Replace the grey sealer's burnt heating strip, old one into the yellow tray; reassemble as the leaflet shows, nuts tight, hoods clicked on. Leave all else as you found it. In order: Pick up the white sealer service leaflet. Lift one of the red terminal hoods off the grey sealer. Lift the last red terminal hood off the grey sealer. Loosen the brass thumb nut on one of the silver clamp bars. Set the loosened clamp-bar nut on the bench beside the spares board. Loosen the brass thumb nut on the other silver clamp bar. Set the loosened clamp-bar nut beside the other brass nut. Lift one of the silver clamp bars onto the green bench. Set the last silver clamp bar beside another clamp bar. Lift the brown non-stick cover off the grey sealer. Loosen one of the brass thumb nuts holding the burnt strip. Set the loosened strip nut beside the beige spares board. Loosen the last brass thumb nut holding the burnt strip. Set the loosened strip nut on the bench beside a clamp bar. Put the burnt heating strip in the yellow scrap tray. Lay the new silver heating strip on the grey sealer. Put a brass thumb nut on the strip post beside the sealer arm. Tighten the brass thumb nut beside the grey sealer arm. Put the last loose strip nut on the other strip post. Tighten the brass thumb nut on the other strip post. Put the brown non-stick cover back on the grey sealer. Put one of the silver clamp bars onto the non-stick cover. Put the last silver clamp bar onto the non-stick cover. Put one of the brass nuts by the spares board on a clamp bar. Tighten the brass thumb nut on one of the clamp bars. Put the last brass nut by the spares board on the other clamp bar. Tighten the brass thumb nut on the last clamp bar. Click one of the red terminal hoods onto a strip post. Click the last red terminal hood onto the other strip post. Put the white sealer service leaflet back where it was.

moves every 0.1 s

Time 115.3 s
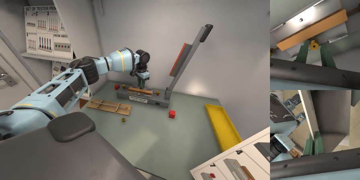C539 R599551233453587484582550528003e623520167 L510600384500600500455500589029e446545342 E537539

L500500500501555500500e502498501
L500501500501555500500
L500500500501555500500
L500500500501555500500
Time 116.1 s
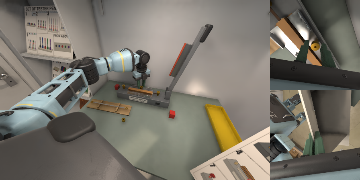C539 R599551233453587484582550528003e623520167 L510601384500600500593500537029e446546342 E537539

L500500500501555500500
L500500500501555500500
L500500500501551500500
L500501500501544500500e500498500
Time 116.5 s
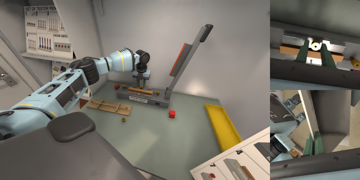C539 R599551233453587484582550528003e622520167 L510601384500600500592500461029e446546342 E537539

L500501500501526500500
hold
L500499500500501500500
L500499500500500500471
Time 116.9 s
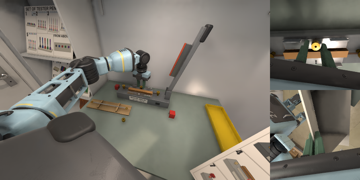C539 R599551233453587484582550528003e623520167 L510601384500600500585500447029e446545342 E537539

hold
hold
hold
L498500501500497500500
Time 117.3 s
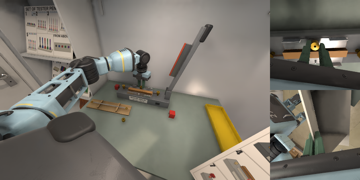C539 R599551233453587484582550528003e622520167 L510601384500600500585500447020e446545342 E537539

L498500501500481500500
L499500501499464500500
L499500501499452500500
L498500501499446500500e499498500
